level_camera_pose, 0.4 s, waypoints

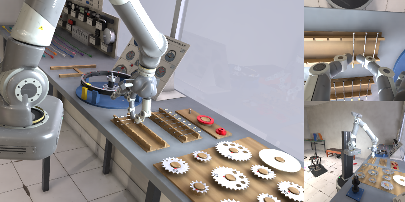R 17 501 1067, -8 99 11, -57 -13 81, 7, tips 0 -16 176, 30 124 157, 0 14 178, -30 122 159. Base. Camera 552, 6 38 92, 99 -15 0
R504625517492599511443487581007t500500500i500500500m500500500r500500500 B500500500

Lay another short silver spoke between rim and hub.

R504630517493599510441488580006t500499500i500500501r500503497
